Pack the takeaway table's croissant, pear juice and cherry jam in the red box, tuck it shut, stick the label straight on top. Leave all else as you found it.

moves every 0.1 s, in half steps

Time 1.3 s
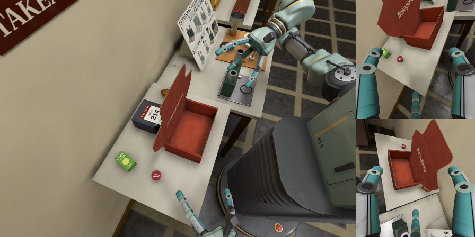C560 R546605361430561463450495586142t500418647i571541647m429541647e611615429 L514634256476558578592489538142t500582647i571459647m429459647e565642168

R502498500 L502498500
R502492500 L502494500
R502482500e498484498 L502482500e498484502
R502464500e498468500 L502464500e498466502
R502446500e498452498 L502446498e498450500
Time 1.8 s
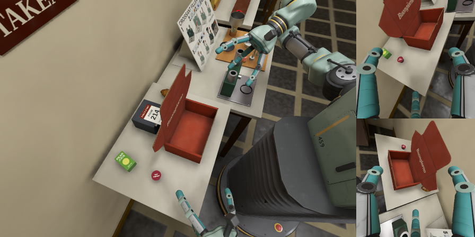C560 R546602361430561463450495586142t500418647i571541647m429541647e611612429 L514631256476558578592488538142t500582647i571459647m429459647e565639168

R504434499e492442499 L502434498e494442501
R504438497e492446499 L502438498e494446501
R502446498e494450499 L502444500e496450503
R502450500e498454498 L502450500e498452502
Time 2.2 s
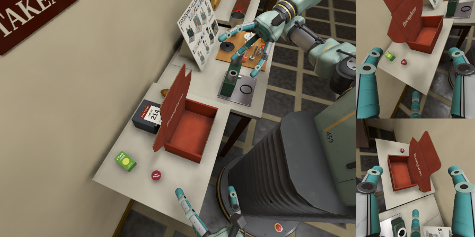C560 R546592361430561463450495586142t500418647i571541647m429541647e610602429 L514621256476558577592489538142t500582647i571459647m429459647e565629168

R502450500e500452500 L502450500e500452502
R502448500e500450500 L502448500e500450502
R502450500e502452500 L504450499e500450502
R502458500e506458501 L502458500e504456501
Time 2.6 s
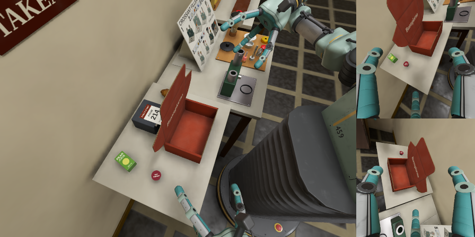C560 R546583361430561463450495586142t500418647i571541647m429541647e610593429 L514612256476558578592488538142t500582647i571459647m429459647e565620168

R504474499 L502474500e504470499
Le502486500
hold
hold
